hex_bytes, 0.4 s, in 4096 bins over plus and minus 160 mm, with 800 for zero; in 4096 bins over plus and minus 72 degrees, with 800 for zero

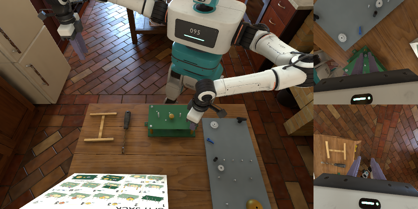R -373 532 664, 0 100 0, 2 0 100, 40. L 149 710 360, 0 100 0, -55 0 -84, 18. Base. Camera 812, -3 83 56, 100 3 0

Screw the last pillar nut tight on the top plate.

800800800800800800B017FF7F97F58007FD92AFFD800800800
